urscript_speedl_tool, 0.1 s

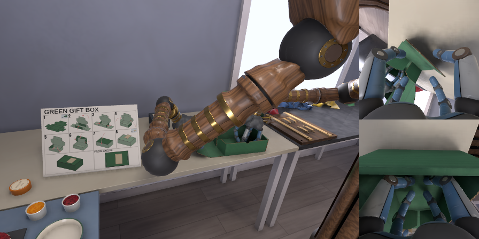R 397 607 989, -19 98 -4, -51 -14 -85, 39, tips 0 -28 178, 30 0 179, 0 30 179, -30 0 179. L 118 568 925, 62 77 14, -75 64 -17, 102, tips 0 62 180, 59 0 179, 0 -60 179, -59 0 179. Base. Camera 632, 2 44 90, 100 -4 0

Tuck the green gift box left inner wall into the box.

speedl(in_tool([0.000, 0.000, 0.000, 0.00, 0.00, 0.00]), a=5) # right
rq_move(189) # right
set_thumb([0.000, 0.000, 0.000]) # right
set_index([0.000, 0.000, 0.000]) # right
set_middle([0.000, 0.000, 0.000]) # right
set_ring([0.000, 0.000, 0.000]) # right
speedl(in_tool([-0.003, -0.044, 0.052, 0.00, 0.00, 0.00]), a=5) # left
rq_move(124) # left
set_thumb([0.000, 0.000, 0.000]) # left
set_index([0.000, 0.000, 0.000]) # left
set_middle([0.000, 0.000, 0.000]) # left
set_ring([0.000, 0.000, 0.000]) # left
set_base([0.000, 0.000, 0.00])
